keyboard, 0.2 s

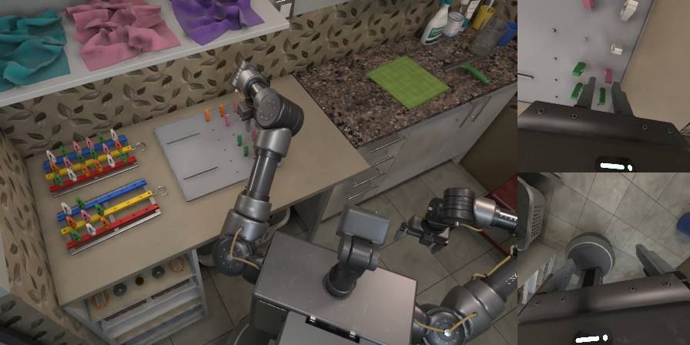R 572 1096 518, 0 100 0, 94 0 -34, 110. L 34 1033 946, -1 100 0, 88 1 47, 30. Base. Camera 1977, 4 81 58, 100 -6 0

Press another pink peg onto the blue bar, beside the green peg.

L> d5 f2 w4
